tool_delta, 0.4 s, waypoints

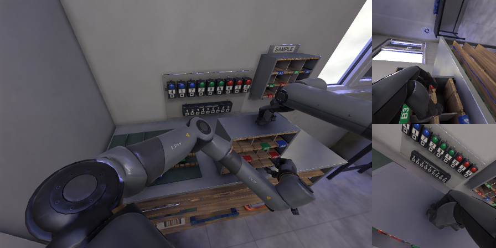R 357 364 450, -3 99 -16, -5 16 99, 0, tips 37 64 100, 25 44 63, 6 40 65, -13 37 59. L 412 521 340, -14 69 71, -92 18 -35, 25, tips 16 -19 123, 26 -76 125, 6 -44 75, -13 -40 67. Base. Head 37 38. Camera 644, 0 61 79, 100 0 0

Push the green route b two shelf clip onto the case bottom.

R497501526506498500500t500483515i500500500m500500500r500500501 L482609486493514514501t500501500i500501500m500501499r500500500 B500500499
